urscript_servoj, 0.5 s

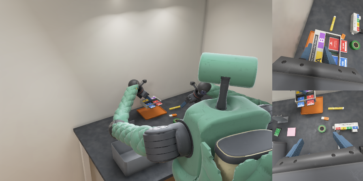R joints 43 56 -45 128 51 -77 -144, 714 -236 225, 54 22 -81, 37 -93 -1, 100. L joints 61 9 -48 56 -106 69 -47, 1035 -67 127, 17 -62 -76, -97 -25 -1, 39. Torso joints 714. Base. Camera -660 577 1150, 84 -27 -46, -31 -95 -2
servoj([0.7569, 0.9728, -0.7917, 2.2278, 0.8822, -1.3519, -2.5054]) # right
rq_move(24) # right
servoj([1.0610, 0.1641, -0.8444, 0.9724, -1.8573, 1.2127, -0.8182]) # left
rq_move(164) # left
set_torso([0.714])
set_base([0.000, 0.000, 0.0000])

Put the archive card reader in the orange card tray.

servoj([0.6367, 1.2334, -0.6966, 2.1940, 1.0568, -1.0631, -2.7140]) # right
rq_move(0) # right
servoj([1.0762, 0.0919, -0.8441, 0.7984, -1.8490, 1.1572, -0.9225]) # left
rq_move(187) # left
set_base([0.000, 0.000, 0.0002])
